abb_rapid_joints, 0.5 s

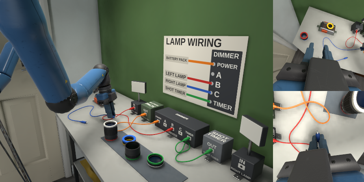R joints -23 16 85 -11 -103 106, 513 -81 56, 5 -18 -98, -100 -8 -4, 11. L joints 29 0 137 28 -98 -26, 482 317 276, 70 -14 -70, -20 -98 0, 30. Torso joints 721. Base. Camera -127 -714 448, 77 57 -29, 59 -81 -2
T_ROB_R: MoveAbsJ [-22.6,16.3,85.3,-11.2,-102.6,105.5], vmax, fine, tool0;
T_ROB_R: g_MoveTo 10.6;
T_ROB_L: MoveAbsJ [28.5,0.2,137.3,27.8,-98.3,-26.0], vmax, fine, tool0;
T_ROB_L: g_MoveTo 30.1;
Set_torso [721.2];
Set_base [0.0,0.0,0.0];

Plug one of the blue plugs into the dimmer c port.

T_ROB_R: MoveAbsJ [-18.2,21.2,94.9,-14.7,-102.8,89.0], vmax, fine, tool0;
T_ROB_R: g_MoveTo 0.0;
